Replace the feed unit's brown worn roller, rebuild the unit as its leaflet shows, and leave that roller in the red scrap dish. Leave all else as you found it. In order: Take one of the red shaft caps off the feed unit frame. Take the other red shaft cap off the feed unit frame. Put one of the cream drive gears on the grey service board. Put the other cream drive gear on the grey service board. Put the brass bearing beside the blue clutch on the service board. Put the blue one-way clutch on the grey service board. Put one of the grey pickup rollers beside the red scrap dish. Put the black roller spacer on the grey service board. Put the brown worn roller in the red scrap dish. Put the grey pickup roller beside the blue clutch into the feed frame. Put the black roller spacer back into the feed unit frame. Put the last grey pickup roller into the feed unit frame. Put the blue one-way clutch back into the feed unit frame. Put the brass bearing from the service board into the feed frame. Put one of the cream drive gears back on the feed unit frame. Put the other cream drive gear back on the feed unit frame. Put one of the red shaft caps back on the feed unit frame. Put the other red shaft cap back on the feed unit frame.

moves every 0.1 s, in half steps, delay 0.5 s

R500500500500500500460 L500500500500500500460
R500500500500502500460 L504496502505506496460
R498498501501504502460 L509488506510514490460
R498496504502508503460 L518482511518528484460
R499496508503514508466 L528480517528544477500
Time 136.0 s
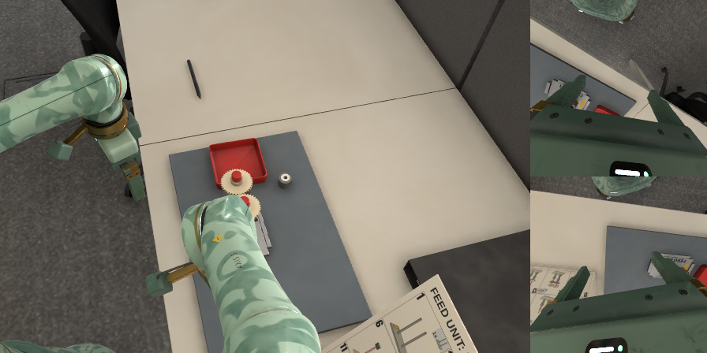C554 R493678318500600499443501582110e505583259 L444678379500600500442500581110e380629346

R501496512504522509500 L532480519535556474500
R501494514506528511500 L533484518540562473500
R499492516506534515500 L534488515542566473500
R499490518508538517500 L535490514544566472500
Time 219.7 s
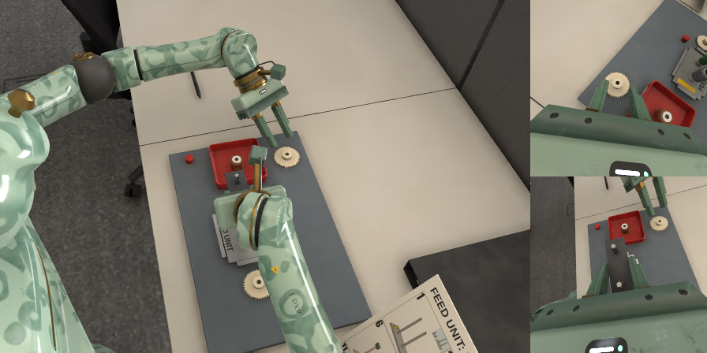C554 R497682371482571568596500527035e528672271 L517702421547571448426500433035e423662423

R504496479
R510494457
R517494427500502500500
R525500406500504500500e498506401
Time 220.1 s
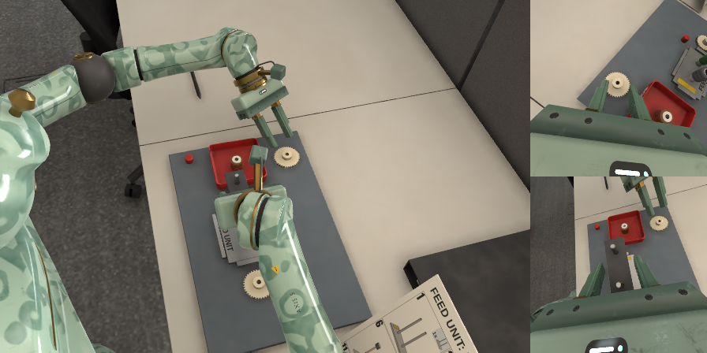C554 R497682371481571568596500527052e528672271 L517702421547571448426500433035e423662423

R525526404500510500500e486518388
R523554410498516501483
R521574419498522501500
R520582430500522500500
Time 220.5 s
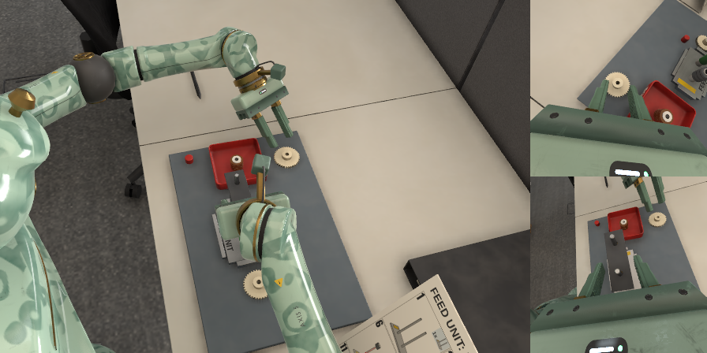C554 R499681362482571568597500526052e529672262 L517702421547571447426500433035e423662423

R512570453500514500500
R505552476500506500500
R501528492
hold
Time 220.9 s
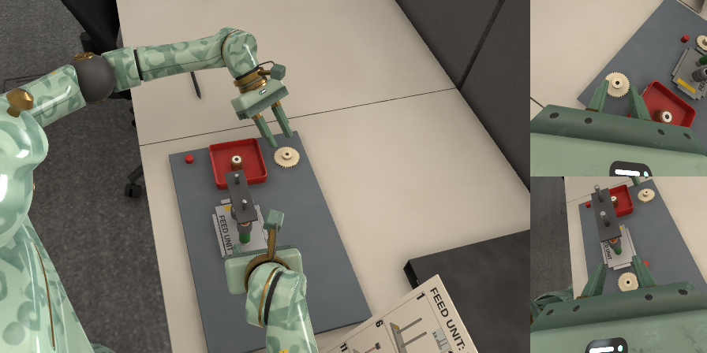C554 R504691343489571570599500515035e524676238 L517702421547571447426500433035e423662423

hold
hold
R498510517 L510510487
R497522532 L520522477
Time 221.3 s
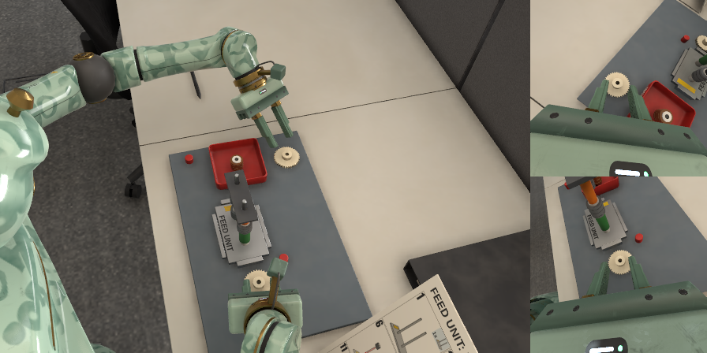C554 R506703336494570571600500508035e518679227 L517702421547571448426500433035e423662423

R498528531 L520528477
R498526521500502500500 L514526482
R497516512 L507516490
hold
hold
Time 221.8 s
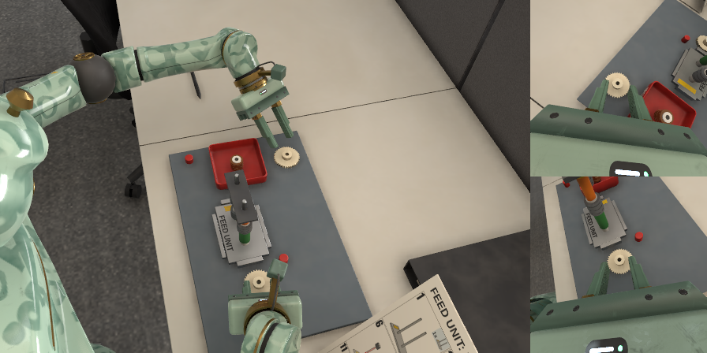C554 R506704338494571570600500508035e518681231 L518704419547571447426500433035e426663421

R499498498500500500465 L499498498500500500465
hold
hold
hold
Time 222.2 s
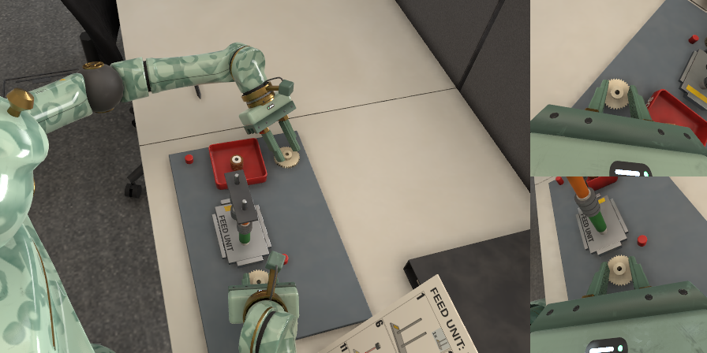C554 R506709343495571570600500508035e517684234 L521709416547571448426500433035e428665420

R499498498 L500494500
R499490498 L500480500
R499478498 L497458500
R500458500 L495428496
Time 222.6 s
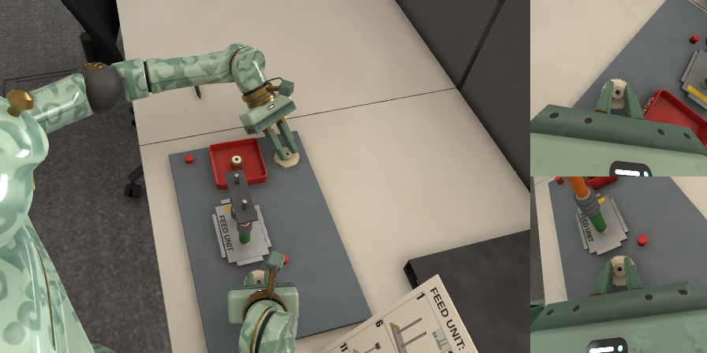C554 R506709342495571570600500508020e517684234 L521709416547571447426499433020e428665420

R498440501 L489406488
R497430502 L474402475
R495424506 L458408461
R490424513 L442426446
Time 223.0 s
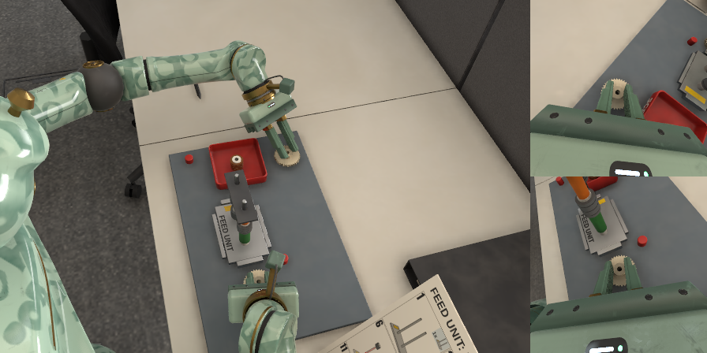C554 R506708342495571570600500507020e518684234 L521706416547571447426499433019e427664420

R488424517 L432442433
R485426524 L426454428
R483430528 L425460427
R483438530 L425462427
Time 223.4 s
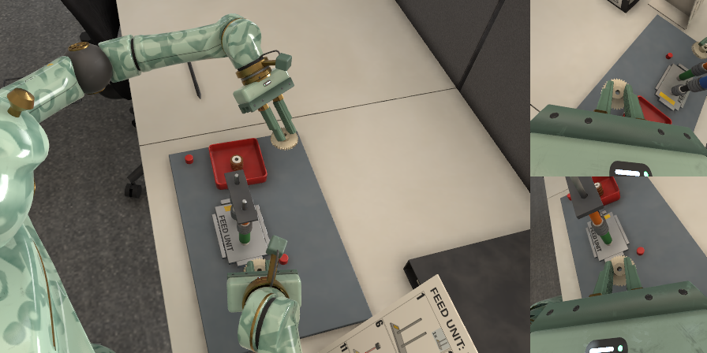C554 R506693343495571570600500507020e523678238 L516684411548571448426500432019e420656426

R483446530 L427464430
R485460524 L442472443
R490476513 L462482463
R496488505 L481490482
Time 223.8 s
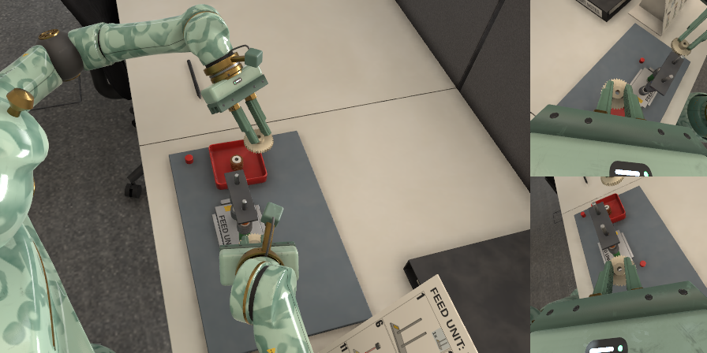C554 R503677348495571570600500507020e529671250 L501674396548571449427500432020e406655432

hold
hold
hold
R497500520 L514498482
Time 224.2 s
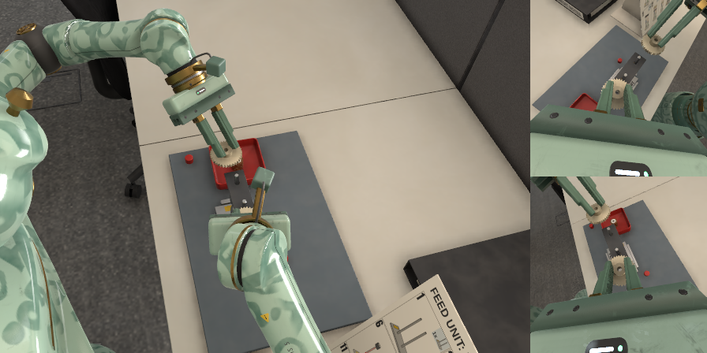C554 R500668353495571570600500507020e531666259 L489668385547571448426500432020e399654433

R496500541 L528496467
R496500548 L534498465
R495500544 L530500467
R495504526 L519504478
R498508511 L506510491
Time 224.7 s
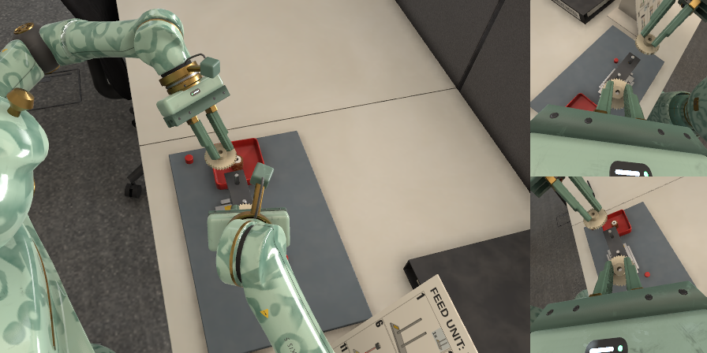C554 R500668354495571570600500507020e531665261 L489668384547571448426500433019e400654433

R500512503 L500512497
R499514498 L499514498
R499516498 L499514498
R500516500 L500516500
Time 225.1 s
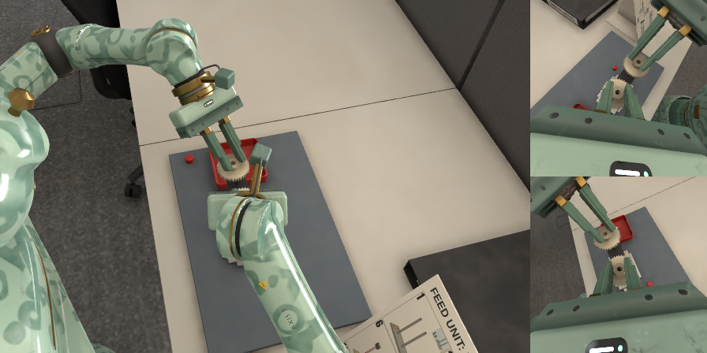C554 R499668364494571570600500507020e530665270 L496668376547571448426499433020e408655431

R500514500 L500516500
R499514498 L499516498
R499516498 L499514498
R499514498 L500512500
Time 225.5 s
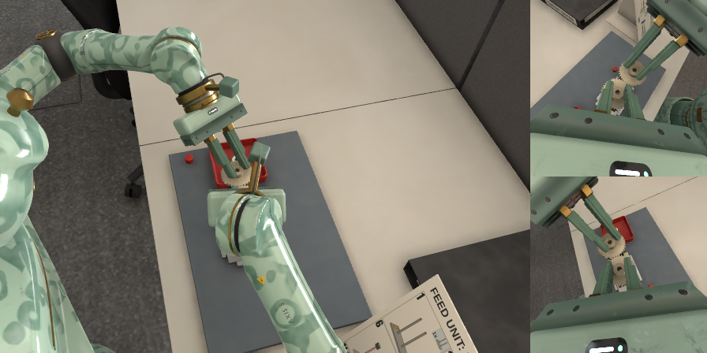C554 R499671364495571570600500507020e530667269 L496671376547571448426500433020e408656431

R499508498 L500508500
hold
hold
hold
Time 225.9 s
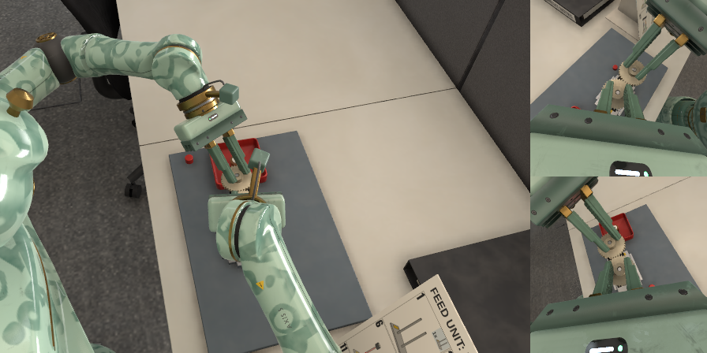C554 R499675364495571570600500507020e529669268 L496675376547571448426500433020e407658431

R500500500500498500515 L499498498500500500516
hold
hold
hold
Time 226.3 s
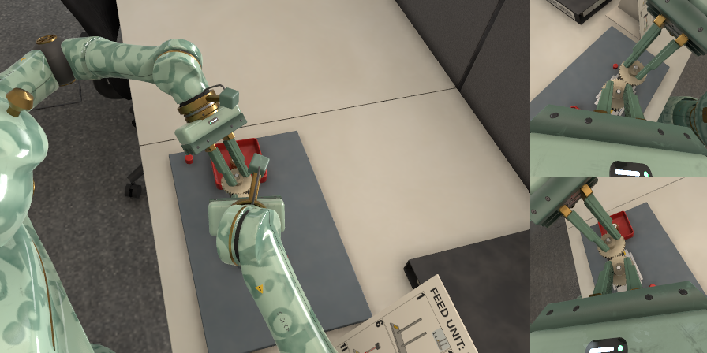C554 R499676364495571571600500507020e529670267 L496676376547571448426500433020e407659431

R498498494 L495498506
R500496483 L483496518
R502494466 L466496538
R504494449 L449498559
R513502448 L440510570500500500496
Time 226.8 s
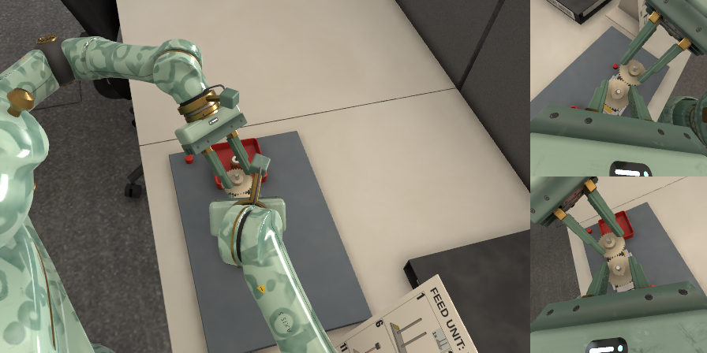C554 R499677364494571571600500508035e529670267 L496676376547571448426500433036e407659431

R526520458 L440530573
R540540473498500501496 L444544575
R550556483 L444550575
R550560487 L445548574
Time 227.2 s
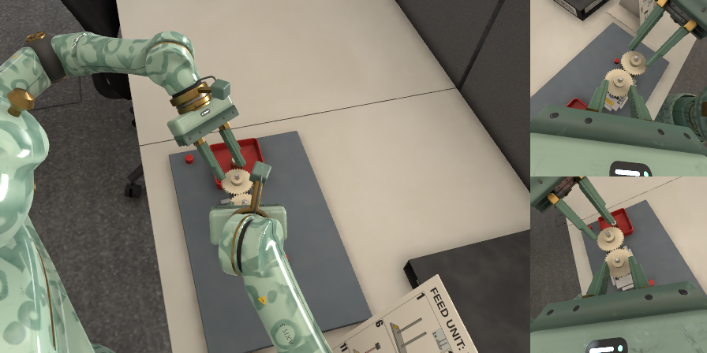C554 R500676358494570571600500508035e529670260 L489675384547571448426500433036e398658433

R552564489 L444548575
R544566492 L448554567
R532568493 L456564558
R519560496 L469564541
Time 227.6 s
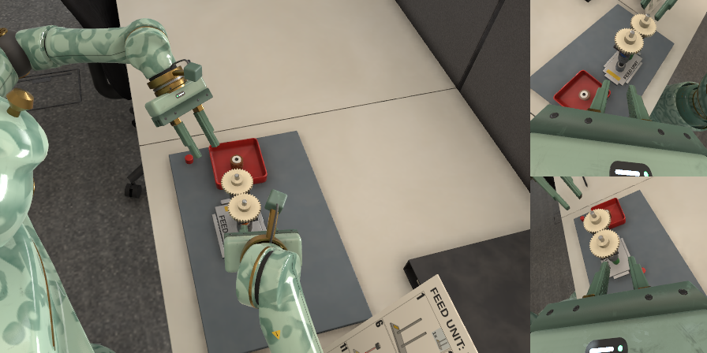C554 R507684351494571570600501508031e527673248 L477684400547571448426500433032e380658433

R508542497 L483552520
R502522499 L494532505
L498514501
L500502500
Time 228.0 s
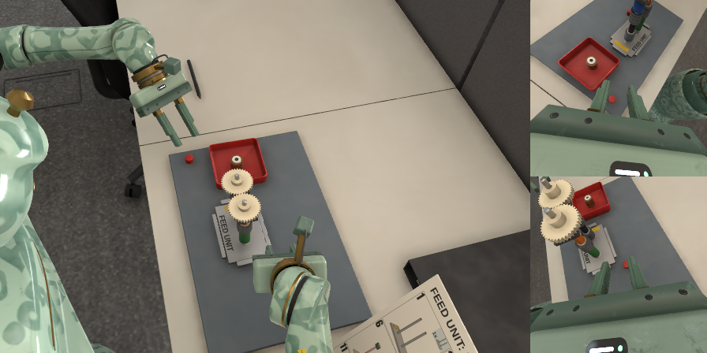C554 R517698349493571570600501509031e523678241 L465696414547571447426499433032e368657431

hold
hold
R498510514 L510510487
R496522528 L519520476
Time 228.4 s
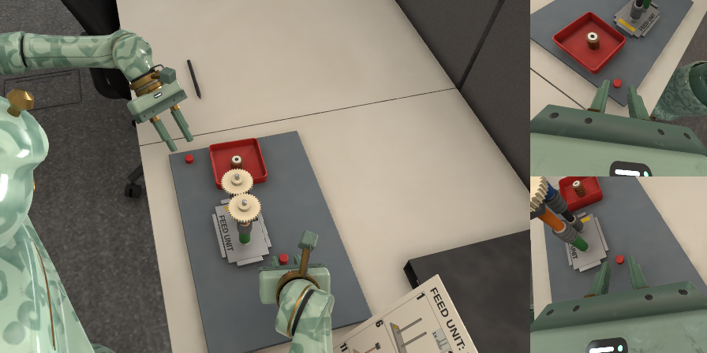C554 R518704349494571570600501508031e522681240 L463704417547571447426499433032e367659431

R496530531 L519528476
R497528522 L514528482
R498516511 L507516490
hold
hold
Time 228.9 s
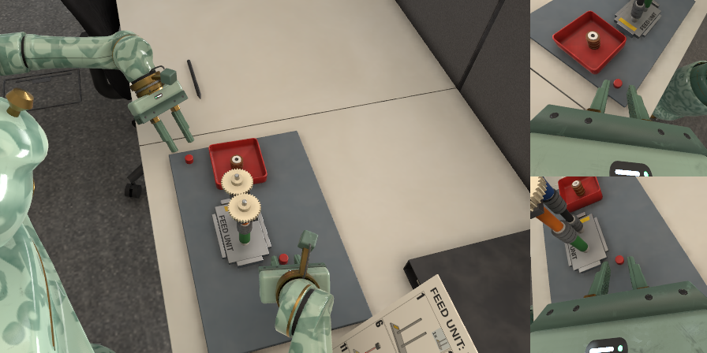C554 R518706351494571570600501508031e521682243 L465705415547571448426499433032e369660431

R499498498502502499469 L500498500500500500469
hold
R497500500500500500500
hold
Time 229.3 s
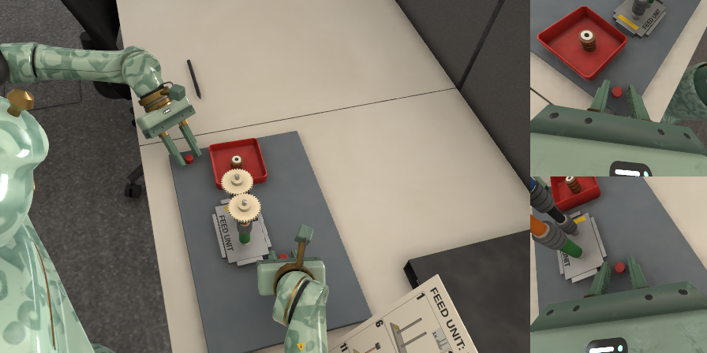C554 R517711355494571570600501508031e521685245 L467710412547571448426499433032e371663430

R500496500 L499496498
R500488500 L499484498
R499474498 L500464500
R499450498 L500436497
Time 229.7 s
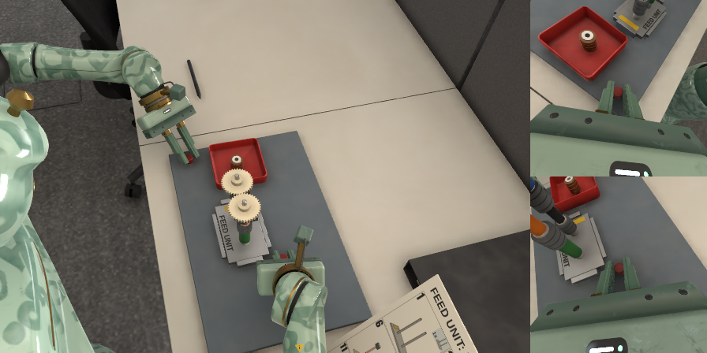C554 R517711355495571571600500508017e520685245 L468710413547571448426499433017e371663430

R499432498 L502416493
R499420498 L513408480
R497414500 L525410466
R493414500 L534420449
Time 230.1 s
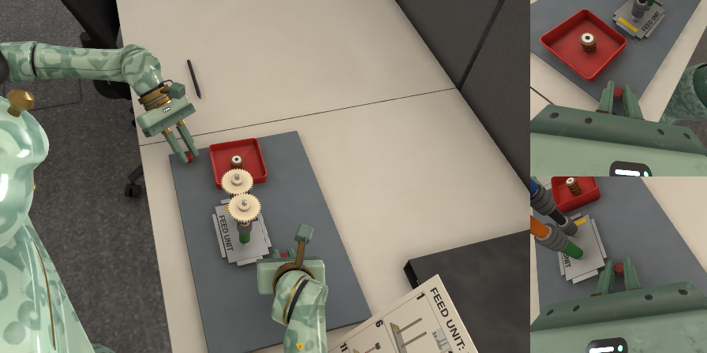C554 R517708355495571571600500508017e521684246 L468706413547571448426499433017e371661431

R483416500 L543432437
R466424501 L550446430
R451432502 L553454427
R440448503 L552458426
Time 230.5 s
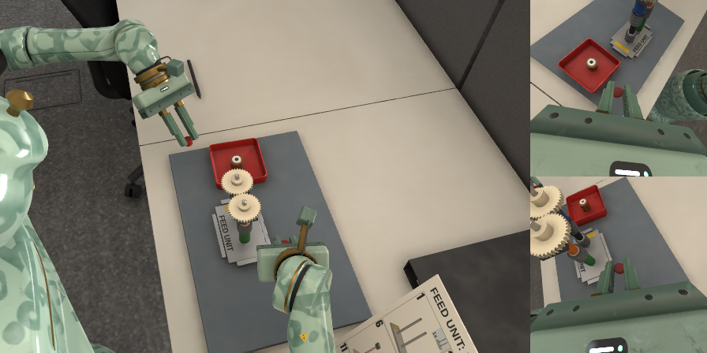C554 R517692355495571571600500507017e526676248 L471688408547571448426499433017e374657432

R435462504 L550462430
R450476503 L539470446
R468486501 L524480465
R483494500 L510490483
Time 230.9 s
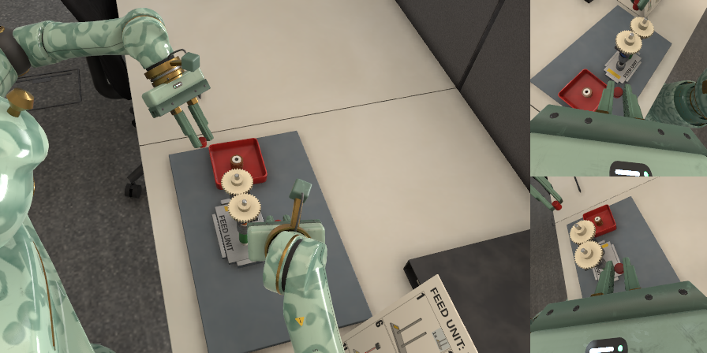C554 R511675355495571571600500507017e530668254 L481675394546571448426499433017e388657434

hold
hold
hold
R499498516e497504520 L510498487
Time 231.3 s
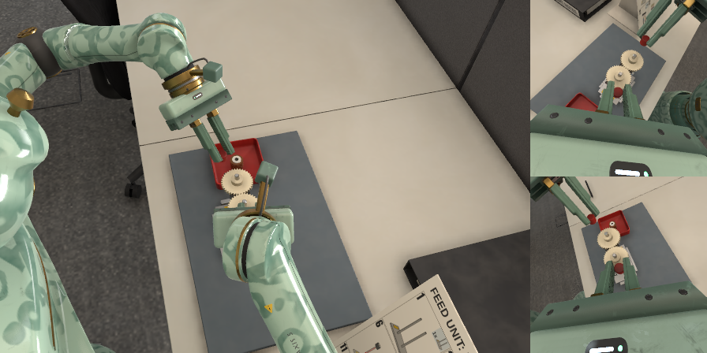C554 R500669356495571571600500507017e531665261 L490669383547571448426499433017e401656433

R497498530 L520498477
R498500537 L524500472
R498502531 L521502474
R497506520 L512506483
R498510507 L505510494
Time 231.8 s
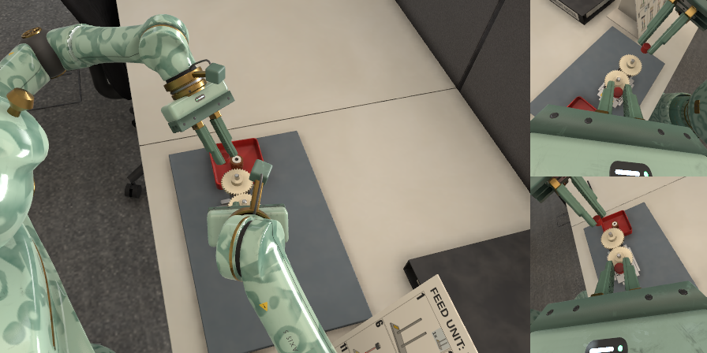C554 R499669356495571571600500507017e531665263 L491669382547571448426499433017e403656432

R498512501 L499512498
R499514498 L499514498
R499516498 L499516498
R500516500 L500516500
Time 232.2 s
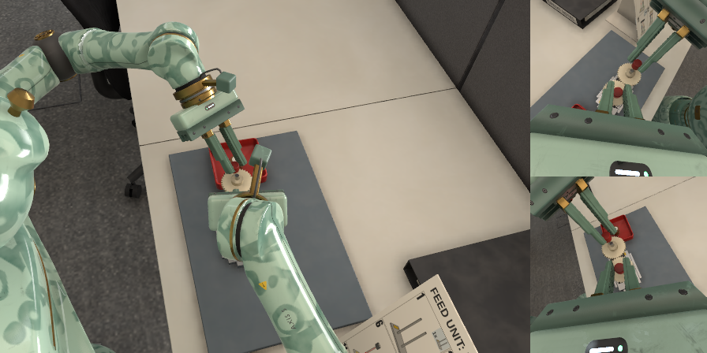C554 R499670363494571570600500508017e530665268 L495669377547571448426499433017e408656431

R500516500 L498516501
R499518498 L498518501
R500518500
R500518500 L500518500
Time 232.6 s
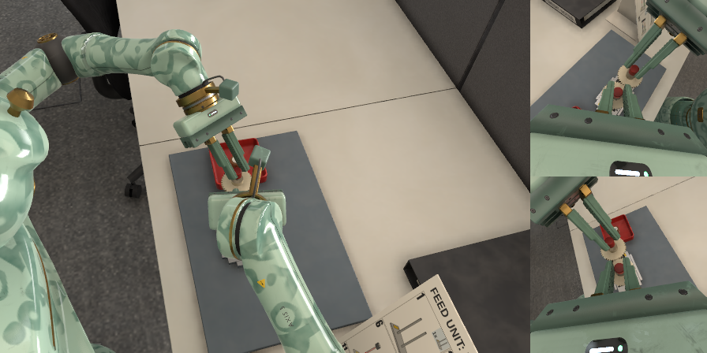C554 R499673364494571571600500508017e530668268 L496672376547571448426499433017e408658430

hold
hold
R500512500 L500504500
R500508500 L500494500
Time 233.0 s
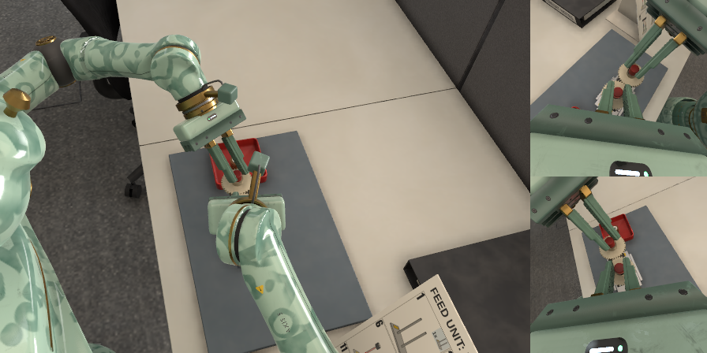C554 R499674364495569572600499507017e529669267 L496674376548570448426500433017e407659430

L500492500501500502500
hold
hold
R500500500 L498500501
R500494500 L498506501
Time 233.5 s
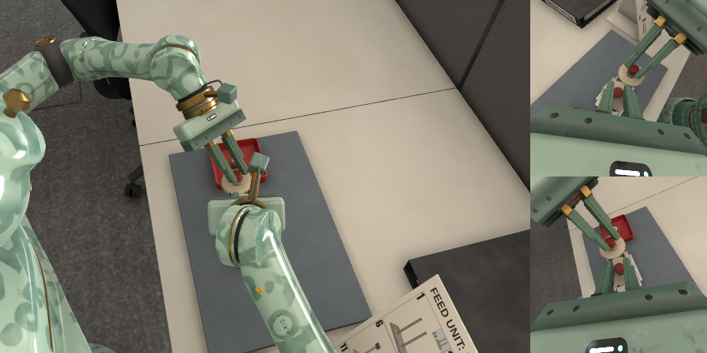C554 R499674364495569572600500508017e529669267 L496674376547571448426500433017e408659430

R500492500
hold
L499508498
hold
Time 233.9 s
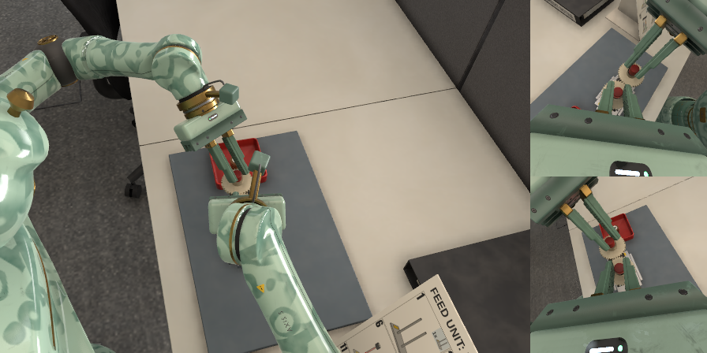C554 R499674364495570571600500508017e529669267 L496674376547571448426500433017e408659430

hold
R499496498 L499504498
R499500498500500500528 L499500498501500502528
hold
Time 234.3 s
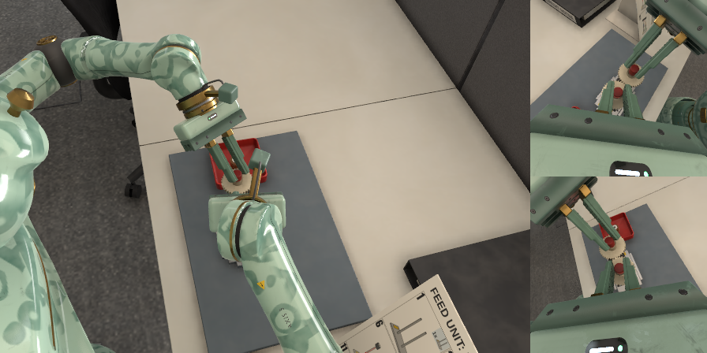C554 R499674364494571570600500508017e530668268 L496674376548571448426500433017e407659431

R499502498500500500500
hold
R499500496 L498498501
R499490488 L492490506
R500480477 L485480516
R502466456 L470464533
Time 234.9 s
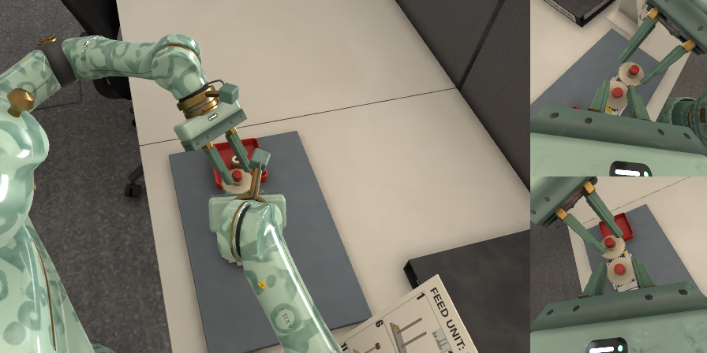C554 R499674364495571570600500508045e530668268 L496673376547571448426500432045e408659430

R505454436 L458454547
R503454425 L450454553
R502462423 L448462554
R503472440 L458472544
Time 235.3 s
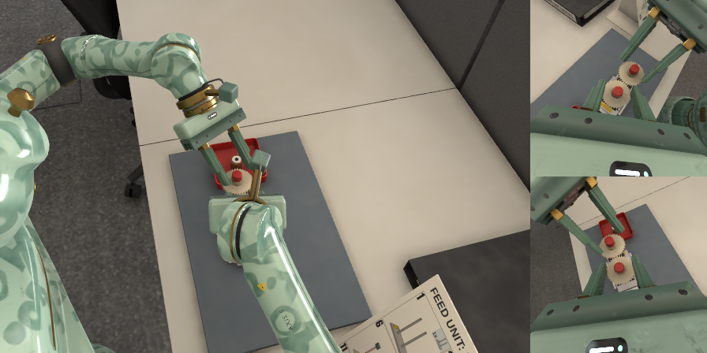C554 R499673363495571570600500508045e530667266 L495672377547571448426500432045e406658431

R501484462 L473482528
R501494482 L488492514
hold
R499498498
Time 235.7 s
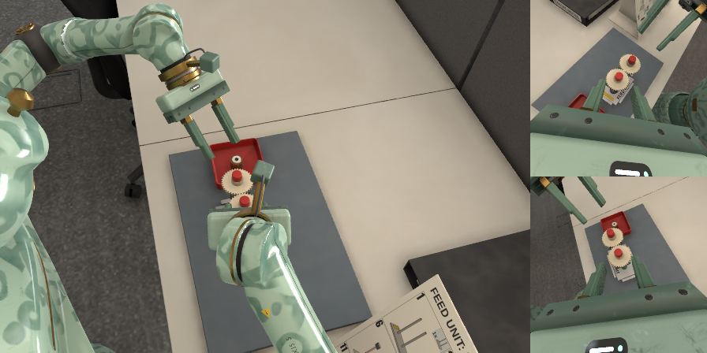C554 R500664349495570571600500507045e532662254 L486663387548571448426500432045e395653434

hold
hold
hold
hold
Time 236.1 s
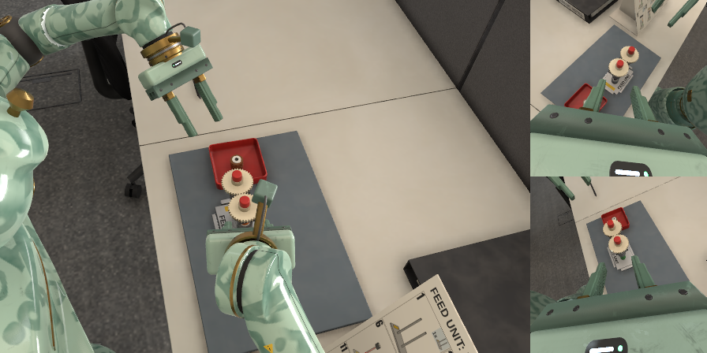C554 R501660342495571571600500508045e532660249 L481660393548571448426500433045e391651435

hold
hold
hold
hold
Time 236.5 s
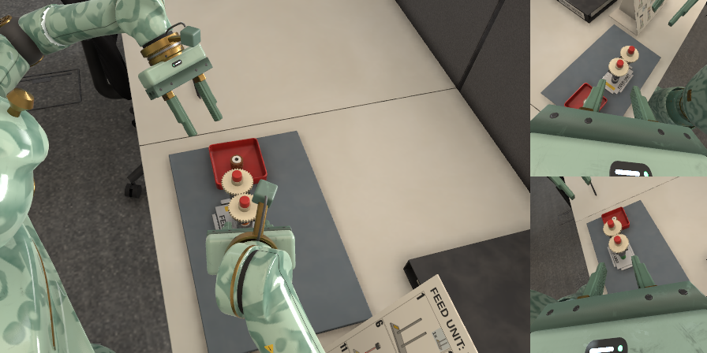C554 R500660342494571570600500508045e532660249 L481660393547571448426500433045e391651435

hold
hold
hold
hold
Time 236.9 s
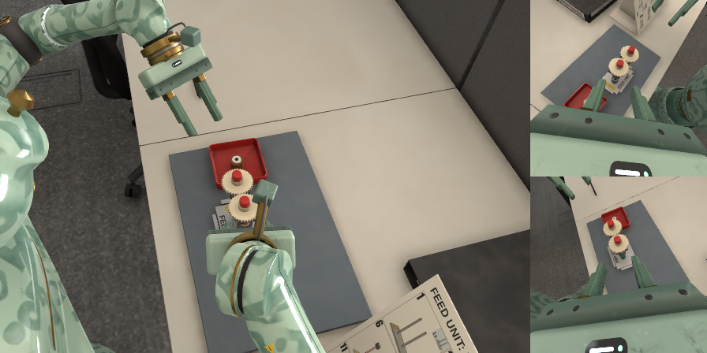C554 R501660342494571570600500508045e532660249 L481660393547571448426500433045e391651435

hold
hold
hold
hold
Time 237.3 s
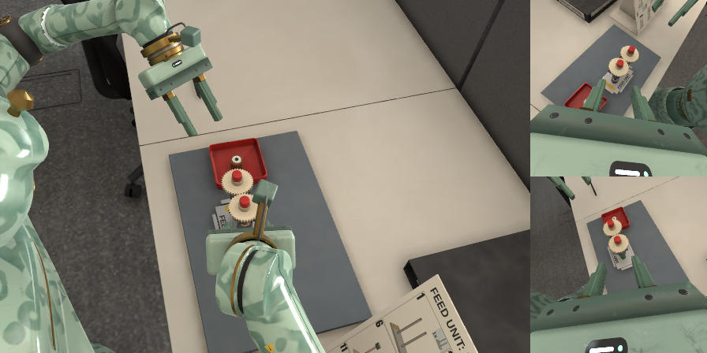C554 R501660342494571570600500508045e532660249 L481660393547571448426500433045e391651435

done
